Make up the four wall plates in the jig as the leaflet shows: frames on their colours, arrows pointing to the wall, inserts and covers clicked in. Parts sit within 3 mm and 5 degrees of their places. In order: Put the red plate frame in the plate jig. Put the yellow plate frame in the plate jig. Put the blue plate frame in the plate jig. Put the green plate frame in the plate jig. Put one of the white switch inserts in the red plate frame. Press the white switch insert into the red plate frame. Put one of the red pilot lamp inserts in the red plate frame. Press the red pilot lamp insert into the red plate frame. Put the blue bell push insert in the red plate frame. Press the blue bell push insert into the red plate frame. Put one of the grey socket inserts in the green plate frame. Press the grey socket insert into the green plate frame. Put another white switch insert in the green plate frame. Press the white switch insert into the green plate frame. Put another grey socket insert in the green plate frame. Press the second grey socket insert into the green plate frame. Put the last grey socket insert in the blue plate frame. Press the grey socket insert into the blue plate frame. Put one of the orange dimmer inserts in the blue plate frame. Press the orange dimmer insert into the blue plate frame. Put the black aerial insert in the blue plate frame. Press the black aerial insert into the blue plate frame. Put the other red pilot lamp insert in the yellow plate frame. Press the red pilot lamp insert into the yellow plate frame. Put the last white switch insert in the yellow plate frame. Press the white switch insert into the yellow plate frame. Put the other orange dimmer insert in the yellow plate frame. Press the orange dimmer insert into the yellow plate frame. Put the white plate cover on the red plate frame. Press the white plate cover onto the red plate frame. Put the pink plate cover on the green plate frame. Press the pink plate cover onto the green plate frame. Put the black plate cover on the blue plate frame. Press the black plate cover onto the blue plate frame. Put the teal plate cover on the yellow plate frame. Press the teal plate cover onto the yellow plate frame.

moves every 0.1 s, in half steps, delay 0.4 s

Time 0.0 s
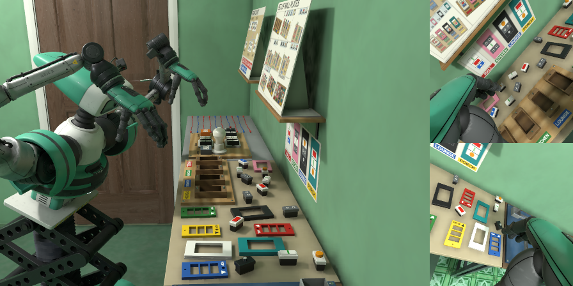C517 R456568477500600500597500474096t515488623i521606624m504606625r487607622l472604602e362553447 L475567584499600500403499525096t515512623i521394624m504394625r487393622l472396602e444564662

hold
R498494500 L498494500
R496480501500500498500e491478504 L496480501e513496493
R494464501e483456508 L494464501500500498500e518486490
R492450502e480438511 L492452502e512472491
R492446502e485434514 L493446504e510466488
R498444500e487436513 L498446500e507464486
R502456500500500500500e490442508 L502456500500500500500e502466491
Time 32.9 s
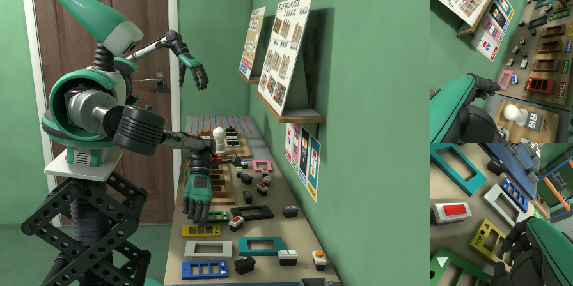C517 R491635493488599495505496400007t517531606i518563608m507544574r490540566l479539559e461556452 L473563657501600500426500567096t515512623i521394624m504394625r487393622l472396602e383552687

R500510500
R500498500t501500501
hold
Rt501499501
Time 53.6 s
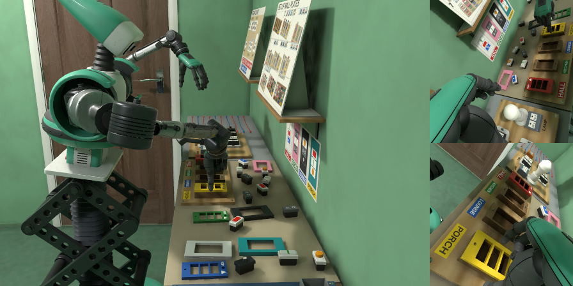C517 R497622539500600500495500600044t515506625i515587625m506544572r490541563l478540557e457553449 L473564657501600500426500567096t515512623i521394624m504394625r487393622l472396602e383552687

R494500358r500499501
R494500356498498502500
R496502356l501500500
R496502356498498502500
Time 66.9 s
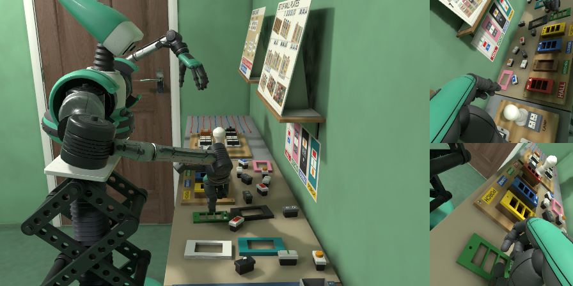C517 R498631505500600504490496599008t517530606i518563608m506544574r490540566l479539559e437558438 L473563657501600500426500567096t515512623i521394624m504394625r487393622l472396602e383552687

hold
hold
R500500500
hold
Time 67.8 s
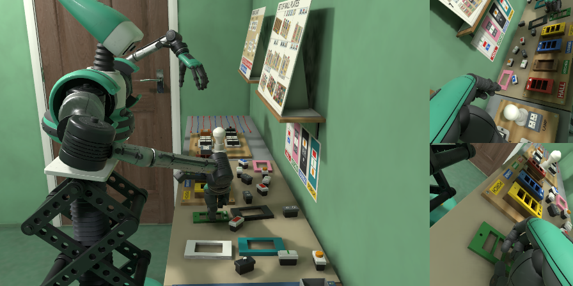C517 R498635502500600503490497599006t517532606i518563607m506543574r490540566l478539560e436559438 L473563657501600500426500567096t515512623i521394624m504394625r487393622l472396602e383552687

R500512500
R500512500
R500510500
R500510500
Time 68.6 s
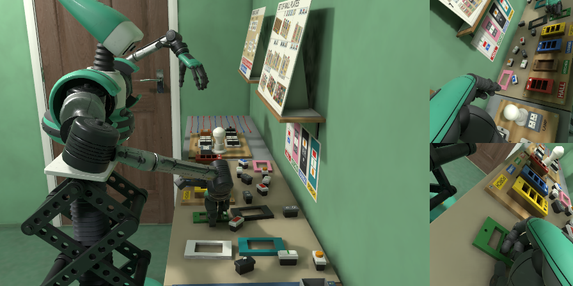C517 R498640502499600503491497600006t517532606i518563607m506543574r490540566l478539560e438560439 L473563657501600500426500567096t515512623i521394624m504394625r487393622l472396602e383552687

Rt500499501
hold
hold
Rt500500501i500499500
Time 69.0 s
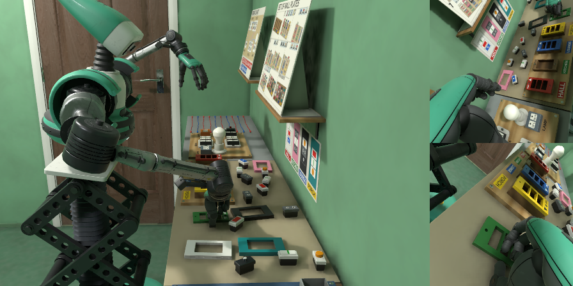C517 R498640502499600503491497600006t517532606i518563608m506543574r490540566l478539560e438560439 L473563657501600500426500567096t515512623i521394624m504394625r487393622l472396602e383552687

Rt500504500i500495500
hold
Rt500504500i501495500
Ri501495500
Rt500500501i500498500
Rt500499499i500499499r500500499l501500499
Rt500502498i500497498m500500497r500500497l501500497
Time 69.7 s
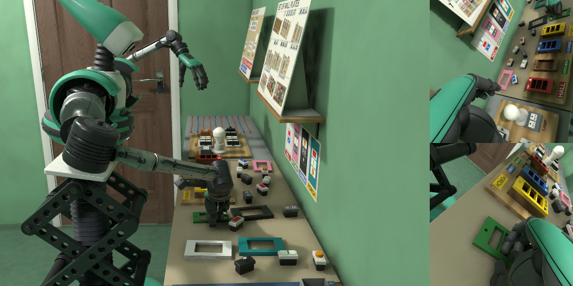C517 R498640502499600503491497600002t517534606i518559608m506543574r490540566l478539560e438560439 L473563657501600500426500567096t515512623i521394624m504394625r487393622l472396602e383552687

Rt501503498
Rt501504498i501495498m500500497r500500497l501500497
Rm500500497r500500497
Rm500500497r500500497l501500498
Rt500505498m500500497r500500497l500500498
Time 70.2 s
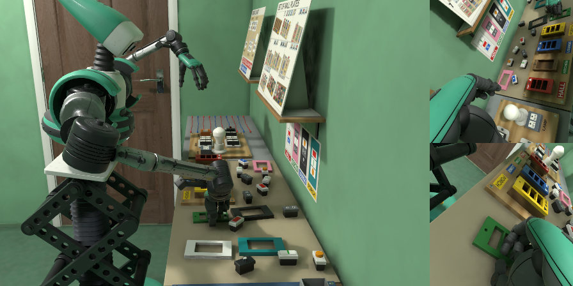C517 R498640502499600503491497600000t517535606i519556607m506543573r490540565l479539559e438560439 L473563657501600500426500567096t515512623i521394624m504394625r487393622l472396602e383552687

Rm500500497r500500497l500500498
R500494500m500500497l500500498
R500488500
R500472504m500500497r500501498l500501498
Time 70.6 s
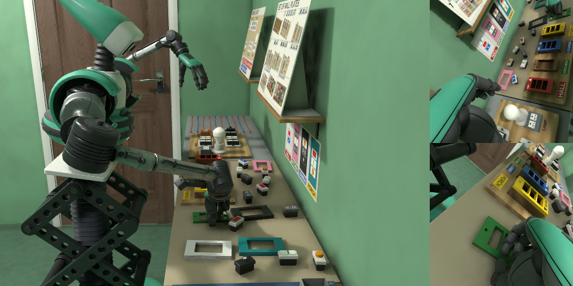C517 R498640502499600503491497600000t518535605i519556607m507544569r490540561l479539555e438560439 L473563657501600500426500567096t515512623i521394624m504394625r487393622l472396602e383552687

R499458512
R499444532502500500500
R498438558502502500500m500501499r499502499l500501499
R496446588502504500500
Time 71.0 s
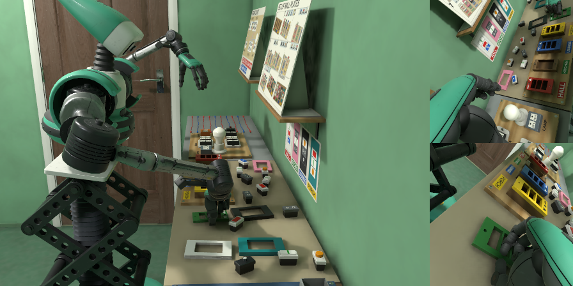C517 R498639502499600503491497600000t517536605i519556608m507544565r491539558l479539553e438560439 L473563657501600500426500567096t515512623i521394624m504394625r487393622l472396602e383552687

R495460614502504500500
R495476628504504500500e567498531
R496488634504504500500e578496541
R494496636504504500500e586498554
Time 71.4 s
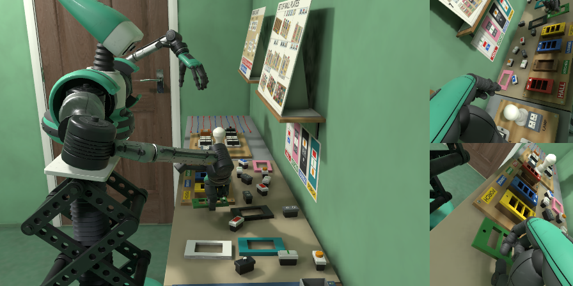C517 R498630507499600504491496600000t517536605i519556608m507544563r491540557l479540551e438559439 L473563657501600500426500567096t515512623i521394624m504394625r487393622l472396602e383552687

R494500638506504498500e587502566
R494502638506504498500e585500574
R494502638504504500500e583500584
R494506632504504500500e576500591
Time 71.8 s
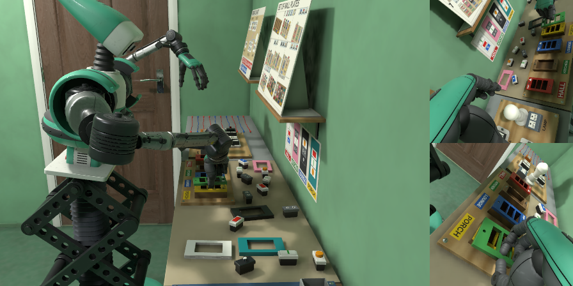C517 R497622534499600505494495600000t517536605i519556608m507545563r490542556l478541551e451558445 L473563657501600500426500567096t515512623i521394624m504394625r487393622l472396602e383552687

R495510624504504498500e564500593
R498516600504504498500e547504580
R499518574504504498500
R498518544
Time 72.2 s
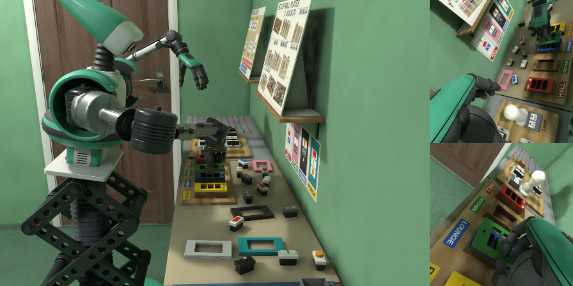C517 R496623560499600507497493600000t517536605i519556608m507545563r490542556l478541551e469558460 L473563657501600500426500567096t515512623i521394624m504394625r487393622l472396602e383552687

R499512520
R502506504
hold
hold
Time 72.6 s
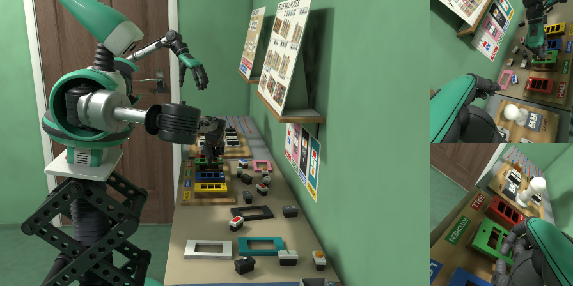C517 R496625583499600509499491600000t517536605i519556608m507545563r490542556l478541551e480559477 L473563657501600500426500567096t515512623i521394624m504394625r487393622l472396602e383552687

hold
Rt502504499r500501500l500501500
R500502500498502500500
R502506498498506502500
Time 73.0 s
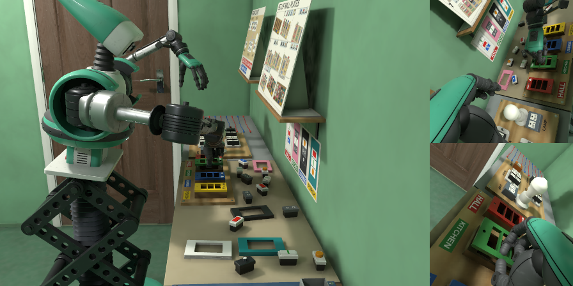C517 R496627588500600510500490600000t517536605i519556608m507545563r490542556l478541551e481560480 L473563657501600500426500567096t515512623i521394624m504394625r487393622l472396602e383552687

R502508498
R500508498
R500508500498500500500
R500508500
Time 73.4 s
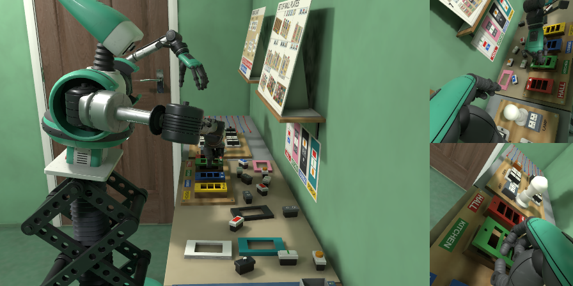C517 R496628588500600509501491600000t518535606i519556608m507545563r490543556l478542551e481560480 L473563657501600500426500567096t515512623i521394624m504394625r487393622l472396602e383552687

R500508500
R498508500
R498506500
hold
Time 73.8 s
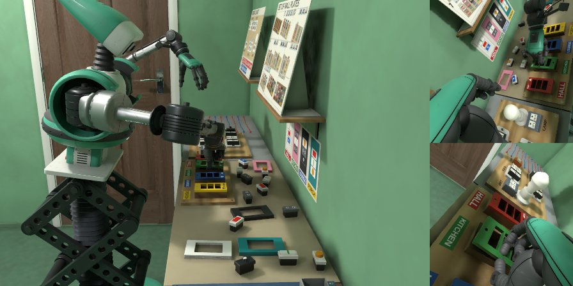C517 R496629587499600508503492600000t519535606i519556608m507545563r490543556l478542551e481560480 L473563657501600500426500567096t515512623i521394624m504394625r487393622l472396602e383552687

R500502500t500506498i501495498
hold
hold
R500496500
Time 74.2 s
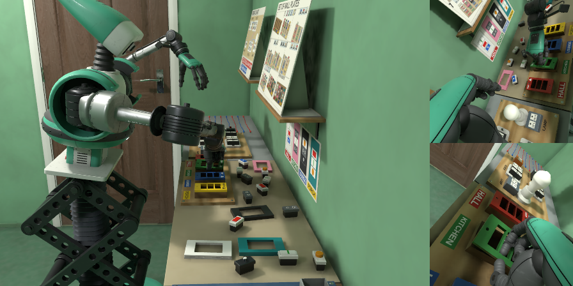C517 R496631587500600508503492600000t519535607i519556607m507545563r490543556l478542551e481561481 L473563657501600500426500567096t515512623i521394624m504394625r487393622l472396602e383552687

R500492500
R500488500
R500486500
R500488500
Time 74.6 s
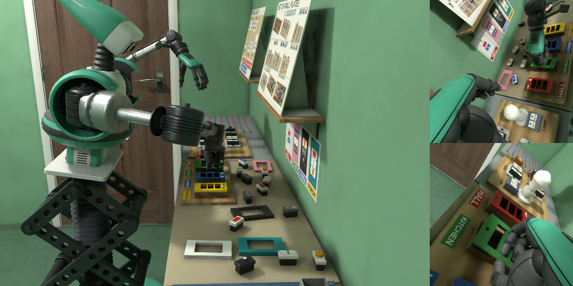C517 R496631587499600508503492600000t519535607i519556608m507545563r490543556l478542551e481561481 L473563657501600500426500567096t515512623i521394624m504394625r487393622l472396602e383552687

hold
hold
hold
R500500500500498500500
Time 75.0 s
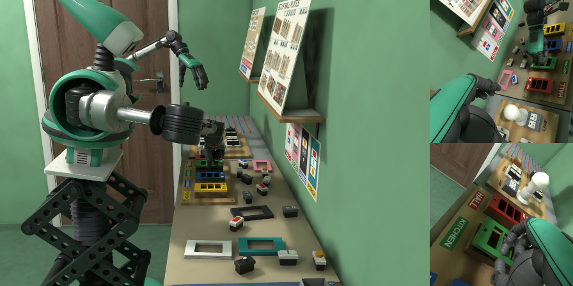C517 R496629587499600508503492600000t518536607i519556608m507545563r490543556l478542551e481560480 L473563657501600500426500567096t515512623i521394624m504394625r487393622l472396602e383552687

R500504500494492498500
R500506500492488496500
R500506502494492498500
R500508502
R500508500
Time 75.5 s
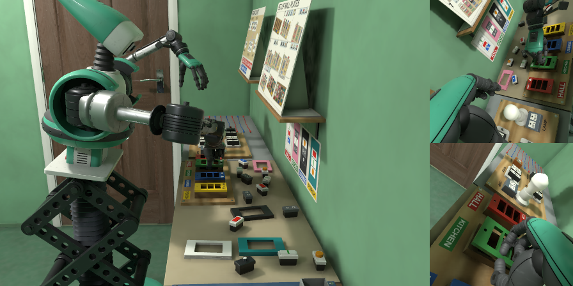C517 R496628587499600508502492600000t518536607i519556608m507545563r490543556l478542551e481560480 L473563657501600500426500567096t515512623i521394624m504394625r487393622l472396602e383552687

R500506498e502496502
hold
hold
hold
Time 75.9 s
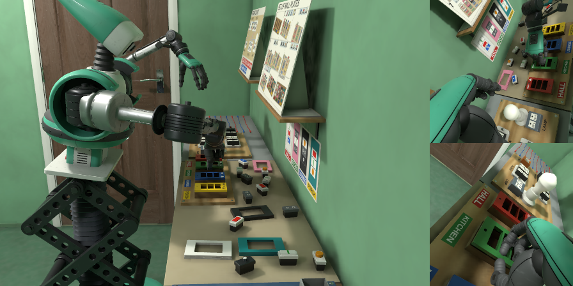C517 R496630587501600504497496600000t518536607i519556608m507545563r490543556l478542551e482560483 L473563657501600500426500567096t515512623i521394624m504394625r487393622l472396602e383552687

hold
R500502500t500503498i500496498
Rt500501500i500499500
R500502500t500499500i500501500
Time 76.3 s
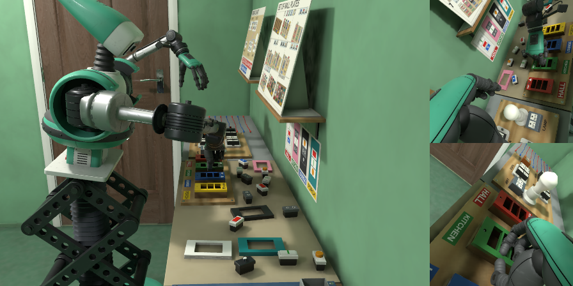C517 R496631587501600504497496600000t518536607i519556608m507545563r490543556l478542551e482560483 L473563657501600500426500567096t515512623i521394624m504394625r487393622l472396602e383552687

Rt500498500i500502500
R500494500t500498500i500502500
R500486500t500497501i500503500
R498482500t500497500i500505500m500500502r500499501l500499501
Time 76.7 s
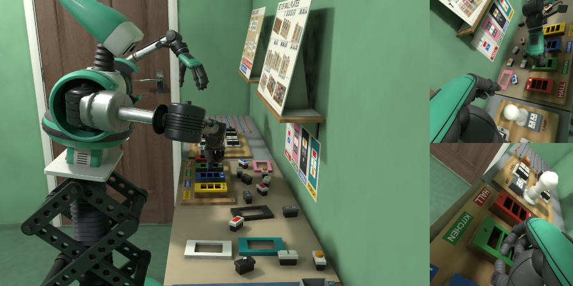C517 R496631587501600504497496600000t518535607i519556609m507545563r490543556l478542551e482560483 L473563657501600500426500567096t515512623i521394624m504394625r487393622l472396602e383552687

R498480500t500498499i499504499m500499506r500498504l500500503
R500470500l500499504
R500462500m500500506r500499507l501498506
R500466500m500500506
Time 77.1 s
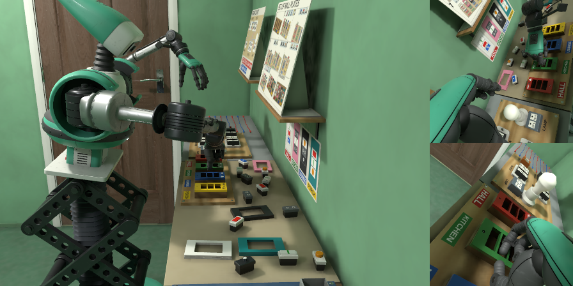C517 R496629587501600504497496600004t518532607i519559608m507545563r490543556l478542551e482559483 L473563657501600500426500567096t515512623i521394624m504394625r487393622l472396602e383552687

R500476500r500500504l500500502
Rr500500502l500500501
Rm500500501
Rr500500501
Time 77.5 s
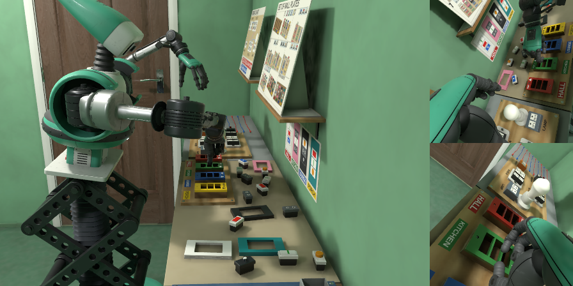C517 R496623587501600504497496600007t518531606i518563608m507544570r490540563l478540557e482557482 L473563657501600500426500567096t515512623i521394624m504394625r487393622l472396602e383552687

Rl501500501
hold
Rl501499501e498520498
R500498500e494548492
Re490564492
Re488566493
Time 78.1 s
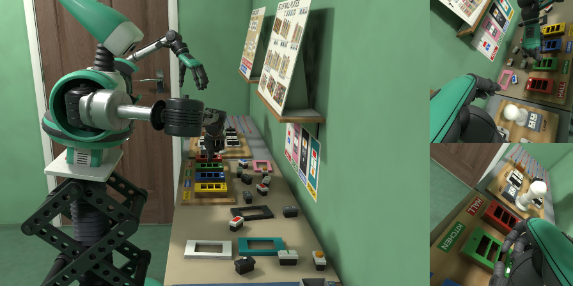C517 R496621587501600504497496600007t518531606i518563608m507543574r490540566l478540559e482556481 L473563657501600500426500567096t515512623i521394624m504394625r487393622l472396602e383552687

R500498500500500498500e486564497
R500500500e484566501
Re484558505
hold
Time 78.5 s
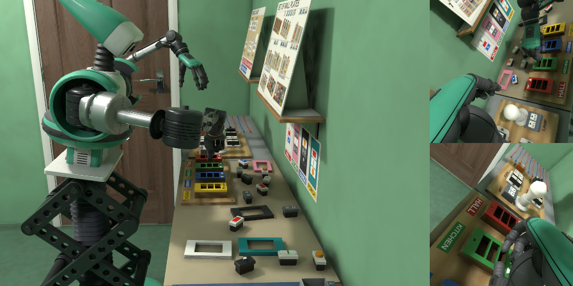C517 R496621588500600504497496600007t518531606i518563608m507543574r490540566l479539560e481564480 L473564657501600500426500567096t515512623i521394624m504394625r487393622l472396602e383552687

hold
hold
hold
R500498500t500499503i500502504
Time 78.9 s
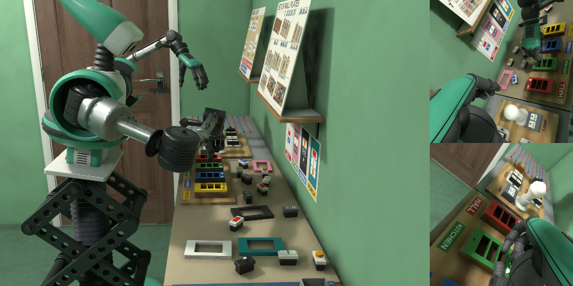C517 R496621587501600504497496600007t518531606i518563608m507543574r490540566l479539560e478577480 L473563657501600500426500567096t515512623i521394624m504394625r487393622l472396602e383552687

Rt500490511i498512513
Rt500477518i497529517
Rt498465514i498536510
Rt498468505i500524503
Rt498481498i501513498
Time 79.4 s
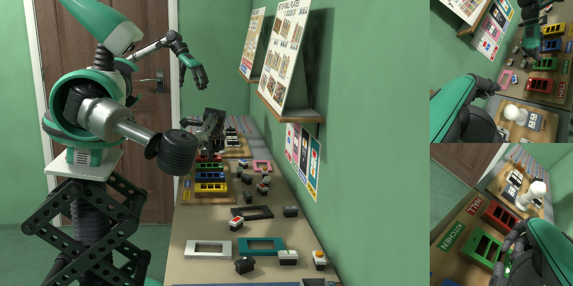C517 R496621587501600504496496600009t518530608i518564611m507543574r490540566l479539560e477578481 L473563657501600500426500567096t515512623i521394624m504394625r487393622l472396602e383552687

Rt498492498
Rt499497499i500503499
hold
hold
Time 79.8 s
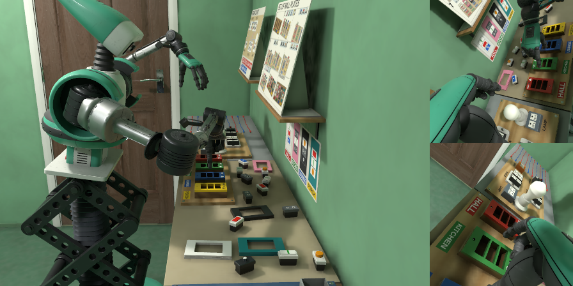C517 R496621587501600504496496600061t516496625i515601625m507543574r490540566l479539560e477578481 L473563657501600500426500567096t515512623i521394624m504394625r487393622l472396602e383552687

R504498500t500505501i500495501
R514494503t500511502i500487502
R538490508498502500500t500516501i500483501
R562488513498504500500t500513500i500486500
R587494518496506502500t500510500i500495500
